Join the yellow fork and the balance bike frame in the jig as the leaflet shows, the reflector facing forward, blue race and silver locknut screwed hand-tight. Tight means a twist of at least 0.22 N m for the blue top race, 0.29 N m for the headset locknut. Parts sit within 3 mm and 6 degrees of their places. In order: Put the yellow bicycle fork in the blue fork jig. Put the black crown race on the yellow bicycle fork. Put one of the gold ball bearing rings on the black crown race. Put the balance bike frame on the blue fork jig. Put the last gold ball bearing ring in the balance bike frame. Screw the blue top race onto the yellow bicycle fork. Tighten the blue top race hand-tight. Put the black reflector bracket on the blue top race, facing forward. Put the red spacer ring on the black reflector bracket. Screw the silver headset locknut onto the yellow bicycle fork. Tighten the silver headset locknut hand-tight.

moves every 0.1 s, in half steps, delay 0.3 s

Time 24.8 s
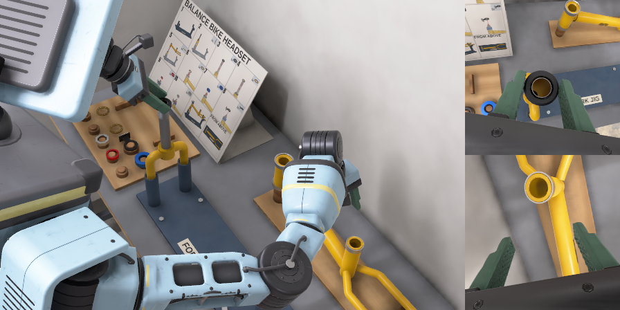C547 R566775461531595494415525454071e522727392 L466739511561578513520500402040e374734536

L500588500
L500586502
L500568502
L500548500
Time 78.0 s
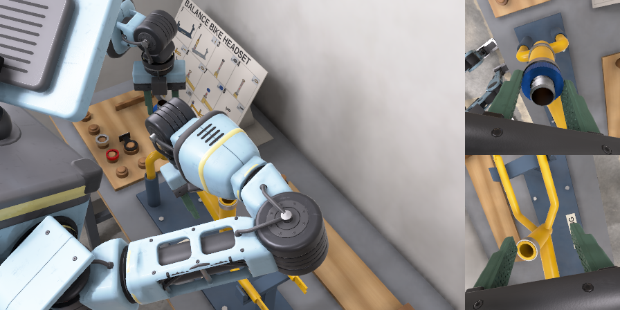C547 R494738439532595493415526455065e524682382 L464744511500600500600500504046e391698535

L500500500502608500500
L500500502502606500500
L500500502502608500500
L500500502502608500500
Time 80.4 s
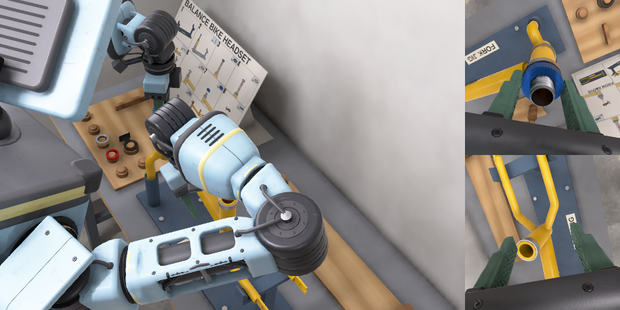C547 R494738439532595493415526455065e524682382 L464744511499600500516500599046e391701535

L500500502500486500508
L500500500500450500500
L500500498500414500500
L500500498500398500500
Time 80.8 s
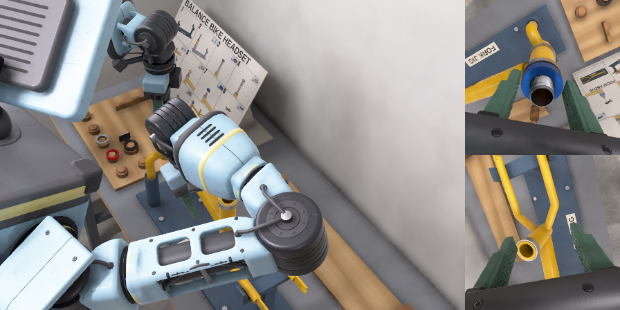C547 R494738439532595493415526455065e524682382 L464744511499600500515500599058e391701535

L500500500500394500500
L500500500500392500500
L500500500498394500500
L500500500498394500500
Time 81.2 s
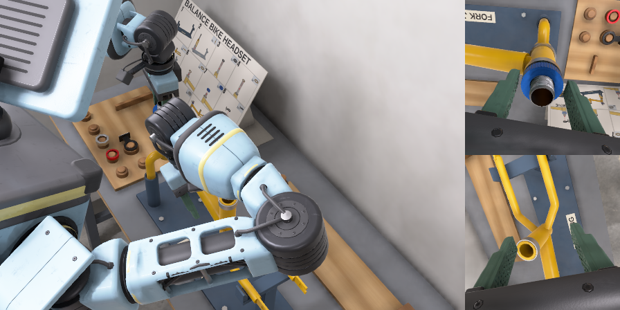C547 R494738439532595493415526455065e524682382 L464744511500600500461500592054e391701535

L500500500500394500500
L500500500500394500500e500492500
L500500500498394500500
L500500500498394500500
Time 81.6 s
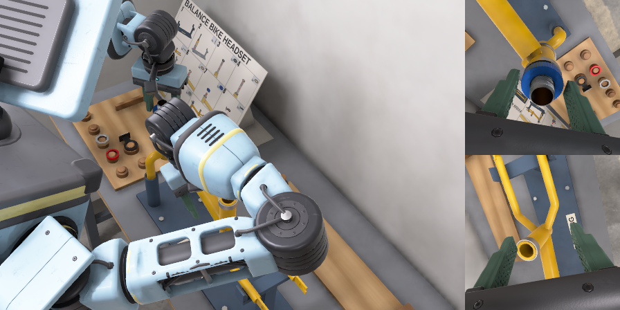C547 R494738439532595493415526455065e524682382 L464744511500600500403500524054e391701535

L500500500500394500500
L500500500500394500500
L500498500498394500500
L500498500498394500500
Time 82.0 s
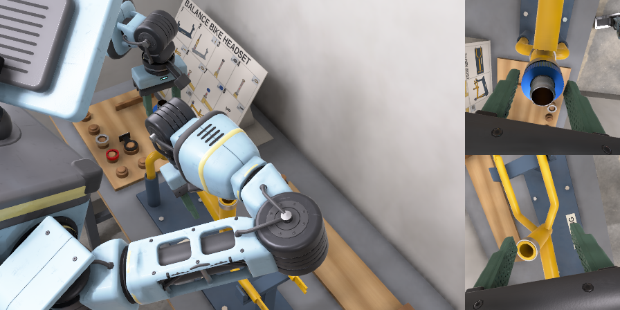C547 R494738439532595493415526455065e524682382 L464744511499600500416499446054e391700535

L500500500500394500500
L500500500500394500500
L500500500500394500500e498490500
L500500500500394500500
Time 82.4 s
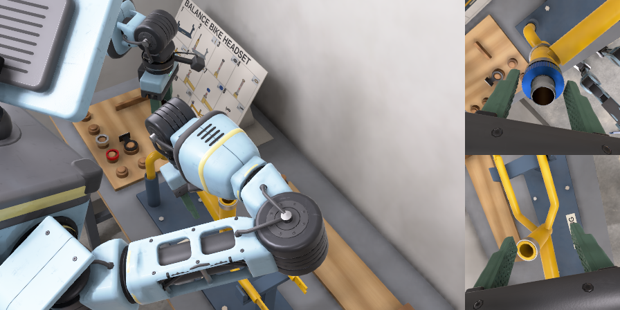C547 R494738439532595493415526455065e524682382 L464744511499600500481500402054e391700535

L500500500500394500500
L500502500498394500500
L500500500498394500500
L500500500500392500500
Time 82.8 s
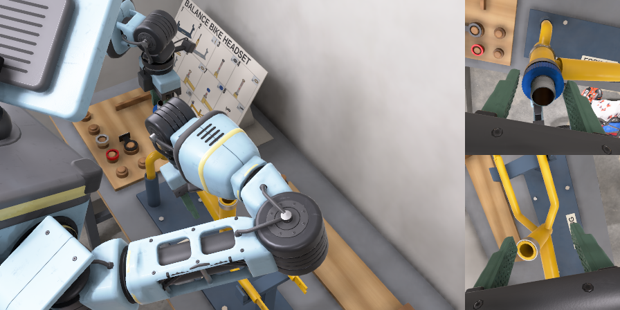C547 R494738439532595494415526455065e524682382 L464744511500600500550500413054e391698535

L500500500500394500500
L500500500498394500500
L500500500498394500500
L500500500500394500500e498490500
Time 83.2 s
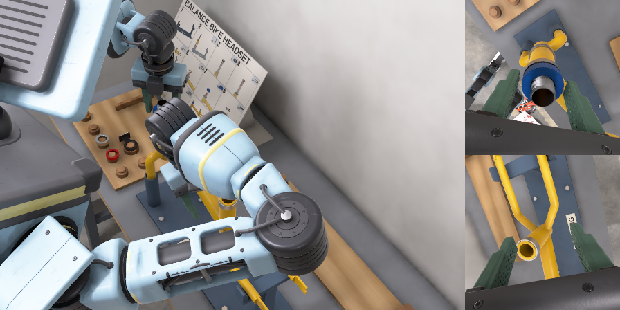C547 R494738439532595493415526455065e524682382 L464744511500600500598500478054e391698535

L500500500500400500460
L500498500498436500460
L500500500498482500460
L500500500500538500490
